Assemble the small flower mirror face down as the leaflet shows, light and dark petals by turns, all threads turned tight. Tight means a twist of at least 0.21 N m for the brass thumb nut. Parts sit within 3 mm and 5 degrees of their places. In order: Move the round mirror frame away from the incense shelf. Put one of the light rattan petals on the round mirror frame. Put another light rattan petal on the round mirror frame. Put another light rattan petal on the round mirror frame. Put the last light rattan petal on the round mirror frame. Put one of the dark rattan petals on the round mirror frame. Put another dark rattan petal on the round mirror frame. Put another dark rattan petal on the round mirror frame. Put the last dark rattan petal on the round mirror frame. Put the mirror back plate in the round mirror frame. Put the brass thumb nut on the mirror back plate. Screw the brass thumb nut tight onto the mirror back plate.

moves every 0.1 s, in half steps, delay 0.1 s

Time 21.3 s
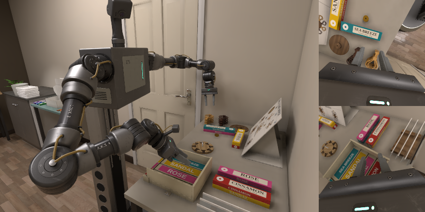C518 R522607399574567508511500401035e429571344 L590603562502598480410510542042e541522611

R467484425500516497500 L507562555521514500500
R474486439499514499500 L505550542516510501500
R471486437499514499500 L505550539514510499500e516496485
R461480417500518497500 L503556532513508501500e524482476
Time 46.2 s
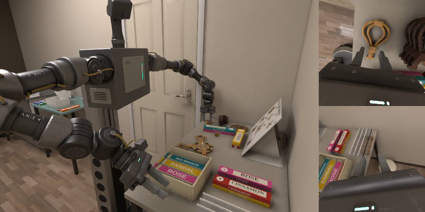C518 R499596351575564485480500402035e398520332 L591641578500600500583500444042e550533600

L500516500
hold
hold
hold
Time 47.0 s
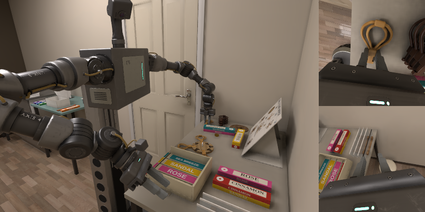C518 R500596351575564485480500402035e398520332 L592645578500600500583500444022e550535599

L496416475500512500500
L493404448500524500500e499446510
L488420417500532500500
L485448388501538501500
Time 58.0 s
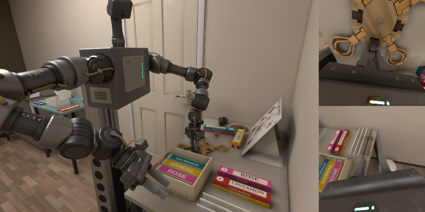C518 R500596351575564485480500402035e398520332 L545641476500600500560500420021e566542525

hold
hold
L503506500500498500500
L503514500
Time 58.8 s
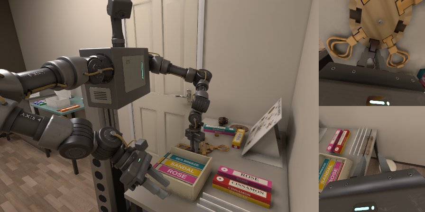C518 R499596351575564485480500402035e398520332 L545644476500600500561500420021e565544525

hold
hold
hold
hold
L500500500500500500521
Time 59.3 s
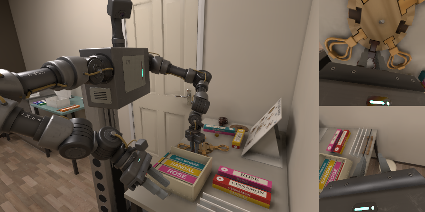C518 R500596351575564485480500402035e398520332 L545645476500600500561500421021e565546525

hold
hold
hold
hold
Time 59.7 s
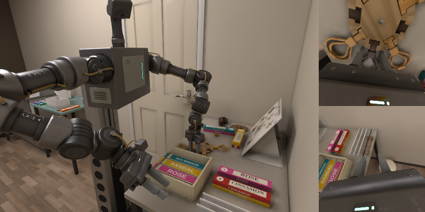C518 R499596351575564485480500402035e398520332 L545645476500600500561500421042e565546525

hold
L501484501
L503456505
L518438524500498500500
L541440553500496500500
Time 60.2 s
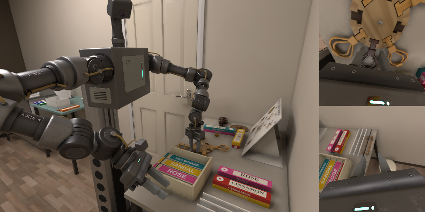C518 R500596351575564485480500402035e398520332 L546640477500600500561500420042e566543526

L563456580500492500500e522448592
L575474596500492500500
L580488603501490501500
L580492603501490501500
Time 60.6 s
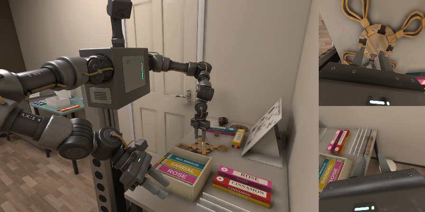C518 R499596351575564485480500402035e398520332 L558632493501600500564500424042e569534542

L581492602500488500500
L579492600500488500500
L580492603500488500500e484478587
L580492603500488500500e484476572
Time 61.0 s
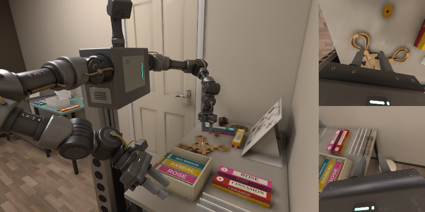C518 R499596351575564485480500402035e398520332 L574631513500600500570500429042e568530562

L581492602500488500500
L579492600500488500500
L581492602501488499500
L579492600501490499500
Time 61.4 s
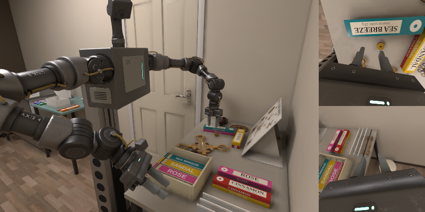C518 R499596351575564485480500402035e398520332 L590629534499600500576500435042e564526576

L581492602500490500500
L581492602500490500500
L578492602501490499500
L576492598501492499500e505498486
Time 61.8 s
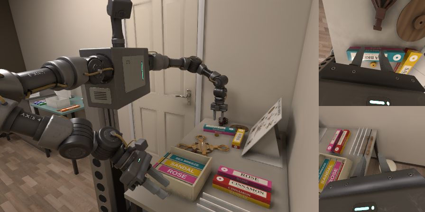C518 R499596351575564485480500402035e398520332 L606627554499600500580500441042e562526581

L564502581501494499500
L546516557501496499500
L526524531
hold
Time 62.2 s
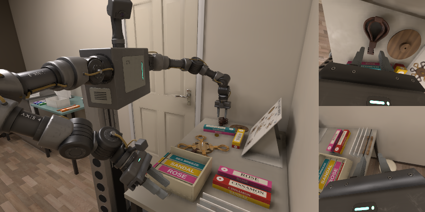C518 R499596351575564485480500402035e398520332 L617629569500600500583500444042e564527577

L503504503
hold
hold
L499518499
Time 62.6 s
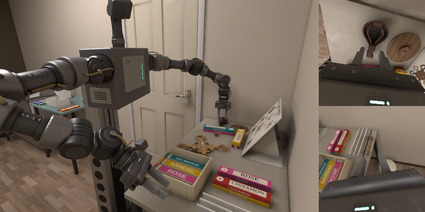C518 R499596351575564485480500402035e398520332 L618630570500600500583500444042e564529575

L500536500
L500542500
L500532500500500500474
hold
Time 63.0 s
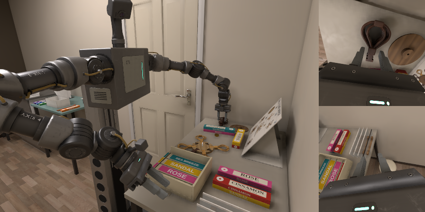C518 R500596351575564485480500402035e398520332 L618636569500600500583500444042e564534573

L499504501
L500500500
hold
hold
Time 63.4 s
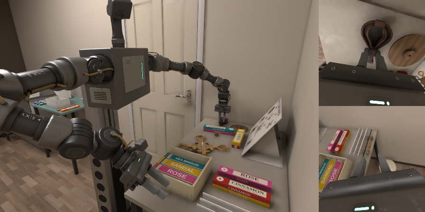C518 R499596351575564485480500402035e398520332 L618637570500600500583500444022e564535572

L500496500500500500492
L499474499500498500500
L493450493500494500500
L470434473500486500500
L445436448499476501500
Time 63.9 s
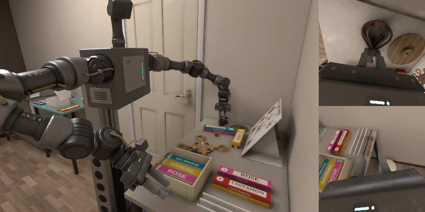C518 R500596351575564485480500402035e398520332 L618633569500600500584500445021e564531575

L422456425499466501500
L410480415499458501500e482482538
L404498409500454500500
L403502408499452501500
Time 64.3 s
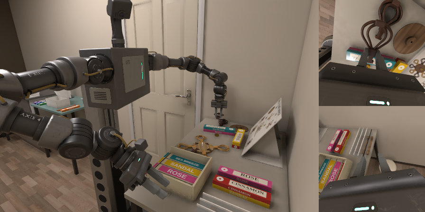C518 R499596351575564485480500402035e398520332 L604624556500600500593500464021e560524586

L403502408499450501500
L404500409499448501500
L403502408499448501500
L404502409499448501500e520518451
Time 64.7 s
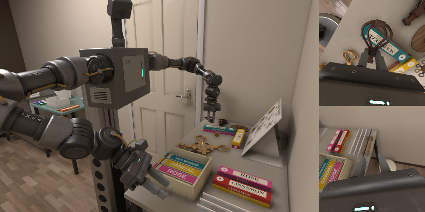C518 R499596351575564485480500402035e398520332 L585624538501600500600499498021e560527586

L404502406500448503500e525516439
L405500408501448501500e528514423
L404506406500452500500e530508409
L407514412500456500500e525516399
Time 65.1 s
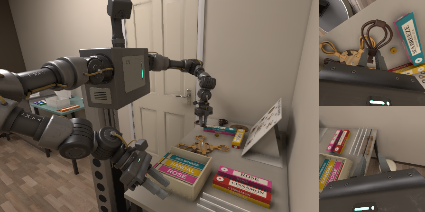C518 R499596351575564485480500402035e398520332 L566624519500600500595500533021e564530574

L421544427499460501500e513540410
L442570445499466501500
L467578471499478501500
L488564489
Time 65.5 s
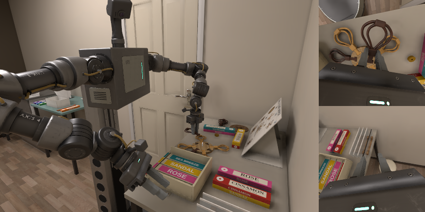C518 R499596350575564485480500402035e398520332 L550632504500600500582500557021e568537556

L499536501500498500500
L499514501
hold
hold
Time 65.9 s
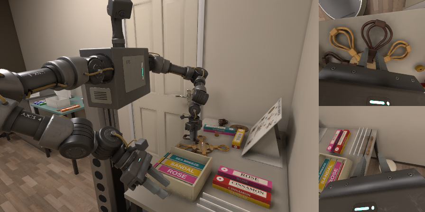C518 R500596351575564485480500402035e398520332 L549640503500600500580500560021e566544554

hold
L501506501500498500500
L500514503
L499518501
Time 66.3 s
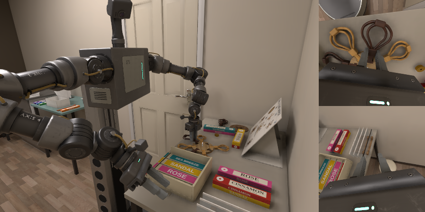C518 R499596351575564485480500402035e398520332 L549641503500600500580500561021e566544554

L499518499
L501516499
L500512500
hold
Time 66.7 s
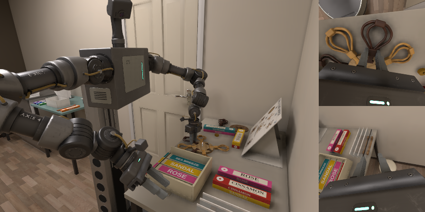C518 R499596351575564485480500402035e398520332 L549644503500600500579500561021e565547554

L499502501
hold
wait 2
L500500500500500500521
hold
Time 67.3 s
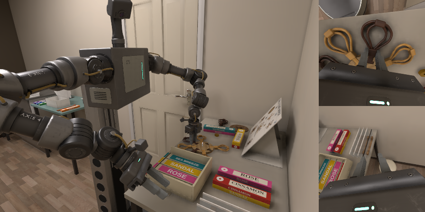C518 R499596351575564485480500402035e398520332 L549645503500600500579500561021e565547554

hold
hold
hold
hold
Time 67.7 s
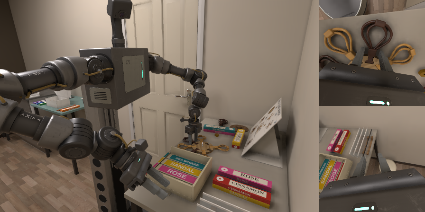C518 R499596351575564485480500402035e398520332 L549645503500600500579500561042e565547554

L501482501500498500500
L504452504500494500500
L519424517500482500500
L542414540500464500500e510430555
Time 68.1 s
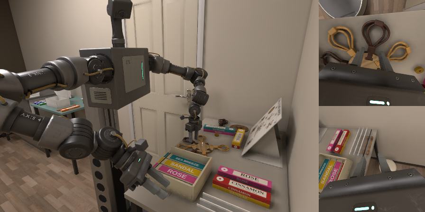C518 R500596351575564485480500402035e398520332 L549639503500600500577500563042e566545555

L568428566500446500500
L587458586500432500500
L598488595500426500500
L602498599500420500500
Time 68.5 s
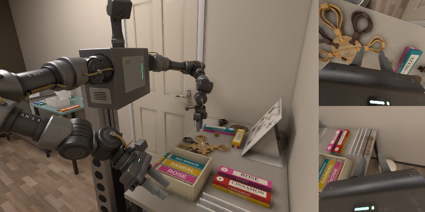C518 R499596351575564485480500402035e398520332 L563627517500600500548500588042e566533569

L603500597500416500500e474486568
L602500596500414500500e479488551
L600500595500416500500e484492536
L601500598501416499500e487496526
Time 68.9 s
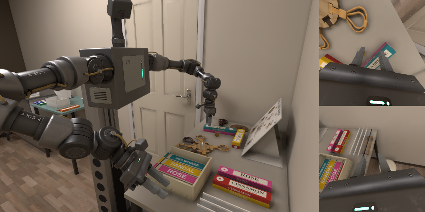C518 R499596351575564485480500402035e398520332 L584627536499600500492500600042e560531584

L601500598501418499500e494500513
L601500598501422499500e503502497
L600500595501428499500
L600502592501436499500
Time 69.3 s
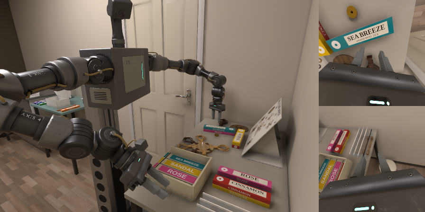C518 R499596351575564485480500402035e398520332 L604627556499600500440500580042e559530587

L581516575501450499500
L552540547501466499500
L522546520501484499500
L507530507501494499500
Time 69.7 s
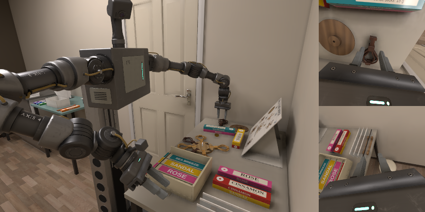C518 R500596351575564485480500402035e398520332 L618632569500600500418500557042e563535577

hold
L499500499
hold
L500502497
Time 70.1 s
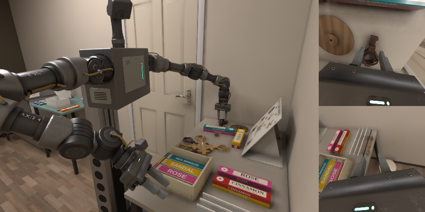C518 R499596351575564485480500402035e398520332 L618634570500600500417500556042e563538574

L501518499
L499534499e501532474
L499538499
L500530500500500500474
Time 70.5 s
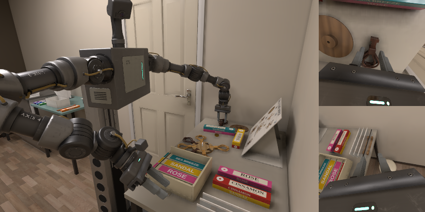C518 R499596351575564485480500402035e398520332 L618638569500600500417500556042e563540572

L500518500
L500506500
hold
hold
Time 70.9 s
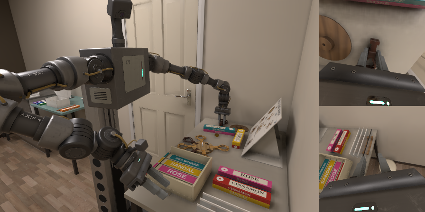C518 R500596351575564485480500402035e398520332 L618642569500600500417500556022e563544568

hold
L500496500
L500474497500502500493
L497446492500506500500
L487422472500520500500
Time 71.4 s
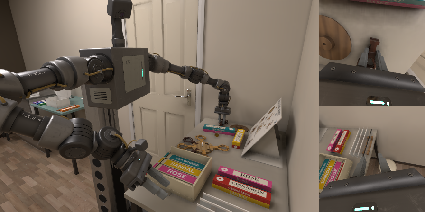C518 R500596351575564485480500402035e398520332 L618640569500600500417500556021e563543569

L471416448499534501500
L457436416499546501500
L447466394499554501500
L444490380500560500500e506492490
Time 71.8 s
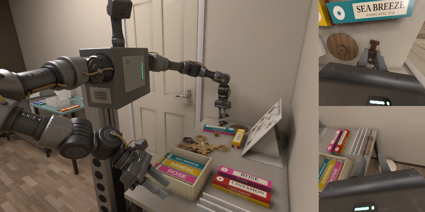C518 R499596351575564485480500402035e398520332 L613625560500600500430500572021e561533580

L443498377500564500500e514492472
L442500379499566501500
L441500380500568503500
L441500383501570501500
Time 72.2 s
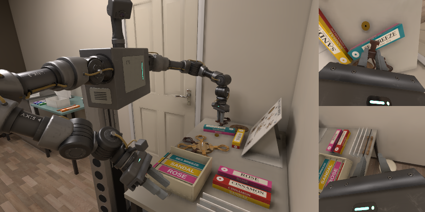C518 R500596351575564485480500402035e398520332 L602624536501600500467500594021e563532576

L442500382500572500500
L444500380499572501500e520500421
L444500380499570501500e518498414
L442500379500568500500e517486403
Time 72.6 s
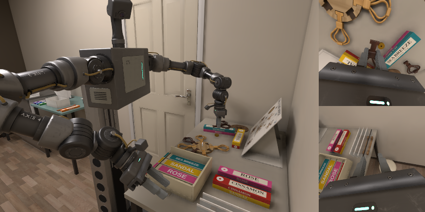C518 R500596351575564485480500402035e398520332 L591624512500600500516500599021e567533563

L442500382500564500500e513484399
L442504382500560500500e506490391
L445514387500556500500e497504395
L453544405500550500500e489526404
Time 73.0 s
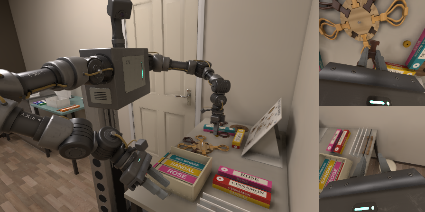C518 R499596351575564485480500402035e398520332 L579624488500600500557500582021e570531542

L466568430500542500500
L481578461499526501500
L493562483497512500500
L500538500
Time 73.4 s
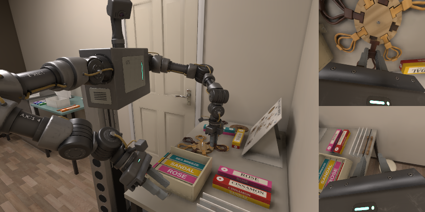C518 R499596350575564485480500402035e398520332 L572635473500600500579500562021e567538526

L500514503
hold
hold
hold
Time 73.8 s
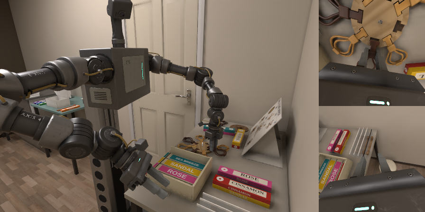C518 R500596351575564485480500402035e398520332 L572640473500600499579500561021e566541525

L501508501
L501518501
L499522501
L500518500
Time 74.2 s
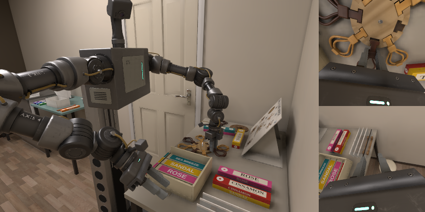C518 R499596351575564485480500402035e398520332 L572642473500600500579500561021e566542525

L500514500501502499500
L500512500
L497508500
hold
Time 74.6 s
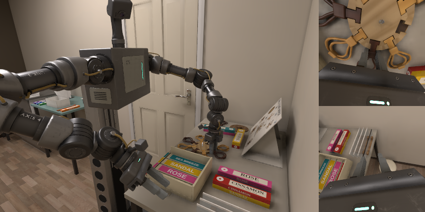C518 R499596351575564485480500402035e398520332 L572645473500600500580500560021e565544524

hold
hold
L501500501500500500521
hold
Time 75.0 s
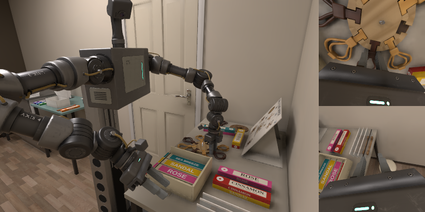C518 R499596351575564485480500402035e398520332 L572646473500600500580500560021e565544524

hold
hold
hold
hold
L500482500500502500500
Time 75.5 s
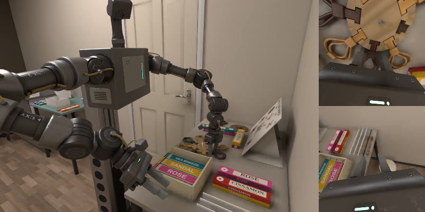C518 R499596351575564485480500402035e398520332 L572646473500600500580500560042e565544524

L502450504500504500500
L511422523500510500500
L526410552499520501500
L540428584499530501500
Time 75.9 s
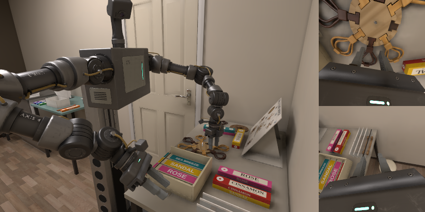C518 R499596350575564485480500402035e398520332 L573635475501600500583499556042e567539527

L553458609500538500500
L557486623501542501500
L561498627501544501500e497476599
L563500628500546500500e494472594
